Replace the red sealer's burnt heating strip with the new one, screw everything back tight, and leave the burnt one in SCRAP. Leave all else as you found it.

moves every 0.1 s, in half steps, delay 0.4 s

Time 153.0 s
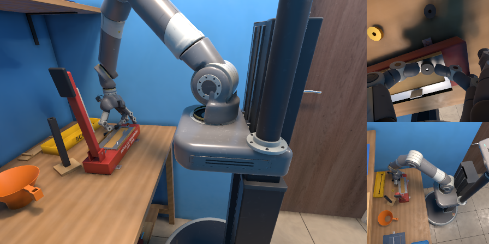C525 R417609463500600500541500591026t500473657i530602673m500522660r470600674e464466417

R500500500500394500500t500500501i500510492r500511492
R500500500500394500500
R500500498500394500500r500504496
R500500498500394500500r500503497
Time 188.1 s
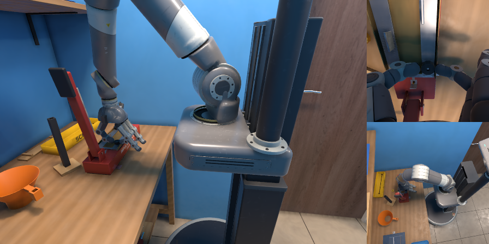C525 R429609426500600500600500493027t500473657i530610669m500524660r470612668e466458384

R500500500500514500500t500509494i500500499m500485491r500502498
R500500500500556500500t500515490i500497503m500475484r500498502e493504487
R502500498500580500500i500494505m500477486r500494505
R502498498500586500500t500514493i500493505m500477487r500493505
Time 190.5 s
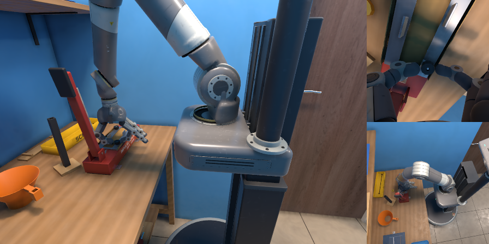C525 R430609426500600500594500534026t500474658i530620661m500524660r470622660e467457388

R502500500500580500500t500516491i500492506m500475484r500491508
R502498498500586500500t500516492i500492506m500476486r500492506
R500498498500586500500t500514493i500492506m500478488r500492506
R500498498500588500500t500512494i500492505m500480489r500492506
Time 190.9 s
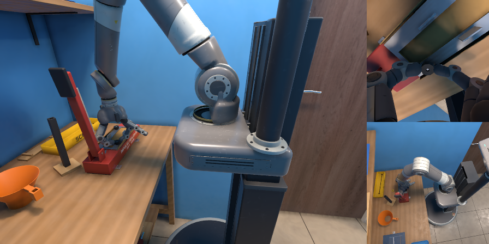C525 R429609426500600500579500562020t500477658i530623658m500520660r470625657e469456392

R499498496500588500500i500492505m500481490r500492505
R499500496500586500500t500510495i500492505m500483491r500492505
R499500496500584500500t500505498i500498501m500490496r500498501
R497500496500584498500t500501500i500504498m500499500r500505497e486516460
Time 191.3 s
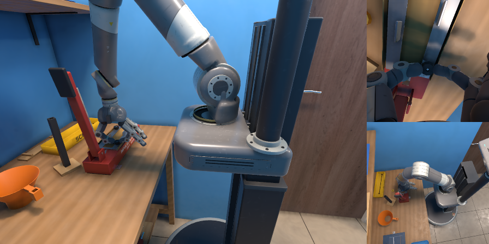C525 R430609426500600499599500511018t500478657i530615665m500519659r470615665e466458386

R497500496500568498500t500499500m500501500r500506496
R497500496t500498500m500502500
R498500498502480500500t500496499m500503499
R500500500502430500500
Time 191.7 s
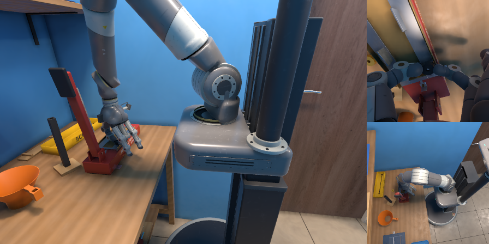C525 R430609426499600499580500440018t500478657i530605671m500520660r470606671e463461377

R502500502500402500500
R502500502500392500500t500499500i500506496m500501500r500505496
R500500502500392500500i500510493r500509493
R500498502500392500500t500500501i500510492r500510492
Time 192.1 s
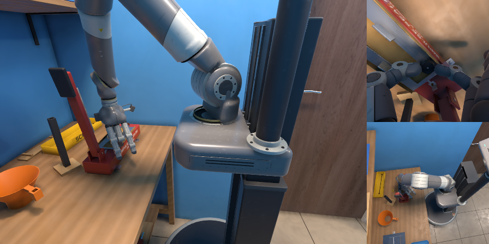C525 R429609425500600500564500424023t500476658i530611668m500522660r470612667e462463373

R498498502498392500500t500505501i500508493m500496501r500509493
R500500502498392500500e518488551
R498500500500414500500m500495500
R500500500500458500500t500502499m500496498
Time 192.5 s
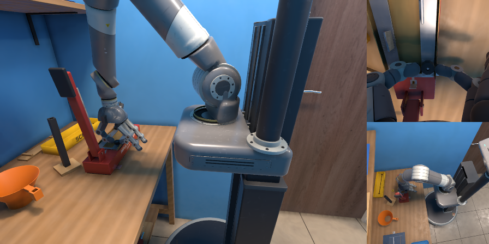C525 R430609426500600500600500492027t500474657i530616664m500524659r470616664e465459383

Rt500509495i500500499m500485491r500497503
Rt500515491i500496503m500475484r500493506
Ri500493506m500476485r500491508
R502498500500518500500t500514493i500494505m500478488r500492507
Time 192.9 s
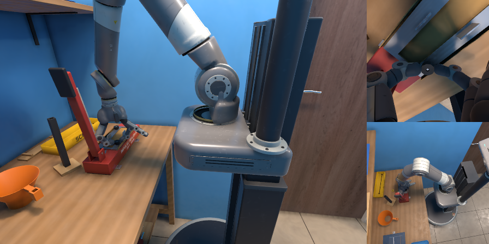C525 R429609426500600500580500560022t500476658i530621660m500521661r470625657e469456392

R502498500500552500500t500513494i500495503m500480489r500492506
R502498498500580500500t500512494i500496503m500481490r500492506
R502498498500588500500t500510495i500497502m500483491r500494504
R502500498500588500500t500509495m500484492r500495503
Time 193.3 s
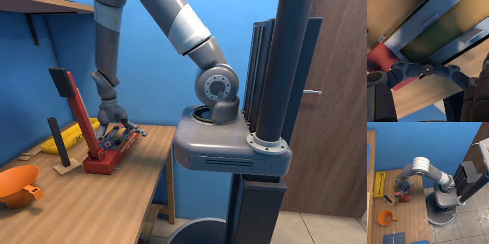C525 R429609426500600500574500568018t500478657i530616665m500519659r470621661e469456393

R500500498500588500500t500508496m500486493
R499498496500588500500m500487494r500496502e489512464
R499500496500588500500t500507497i500499501r500495503
R499500496500588500500t500504498m500493497r500498501
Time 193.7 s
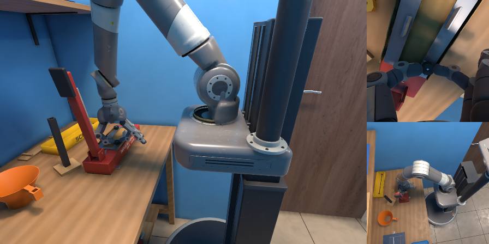C525 R430609426500600499598500522018t500478657i530608671m500519659r470610669e467457387

R497500496500588498500t500501500i500499500m500499500r500502499
R497500496500570498500t500499500m500501500
R497500496t500497500i500502499m500502500
R500500498502480500500t500496499i500505497m500503499
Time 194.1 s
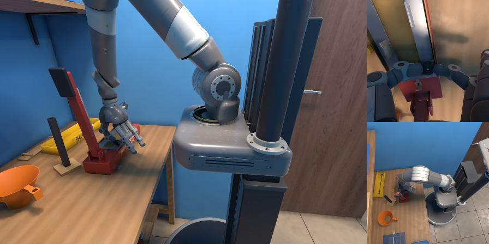C525 R430609426499600499589500455018t500478657i530608670m500520660r470605672e464460379

R500500500502430500500e513482536
R500500502500400500500
R501500504500392500500t500499500i500503498r500503498
R500500502500392500500i500509493r500510493
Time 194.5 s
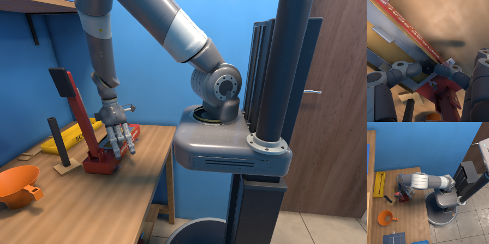C525 R430609426500600499558500419021t500477658i530603674m500521661r470606671e461463372

R500498500500392500500t500500501i500510492r500512491
R500498502500392500500t500505501i500515488m500496500r500515488
R500500502498394500500
R498500500498416500500m500496500
